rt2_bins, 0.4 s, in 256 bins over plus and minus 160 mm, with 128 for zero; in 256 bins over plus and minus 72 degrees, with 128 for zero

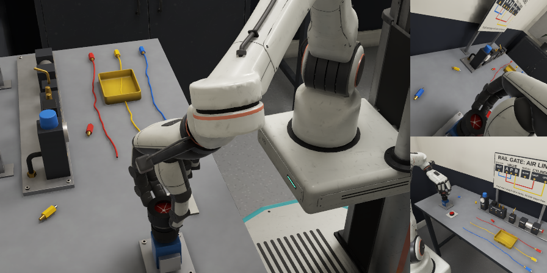R 522 313 130, 0 0 -100, 28 -96 0, 47, tips 22 32 176, 34 100 178, 9 100 178, -14 57 93, -30 55 84. Camera 677 1017 786, -25 -77 -59, -95 30 0

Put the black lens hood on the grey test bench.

0 128 128 128 128 128 184 200 129 140 124 127 120 126 128 121 126 128 128 124 128 129 125
